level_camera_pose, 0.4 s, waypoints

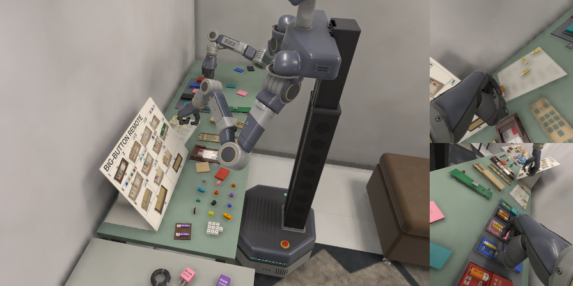R 7 844 1609, 0 100 0, -19 0 -98, 4, tips 18 33 107, 18 61 108, 6 44 74, -10 40 66, -21 39 60. L -90 813 1112, 6 100 -2, 97 -6 -23, 3, tips 17 -33 106, 18 -58 106, 6 -43 74, -9 -40 65, -21 -39 59. Base. Camera 915, 2 63 77, 100 -3 0
R502711652500600500481500402004t500500500i500500500m500500500r500500500l500500500 L477703528506600498597494477003t500500500i500500500m500500500r500500500l500500500 B500500500

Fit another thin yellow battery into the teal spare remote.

Rm500500499 L463718551507600498597492479004t500500501i499498501
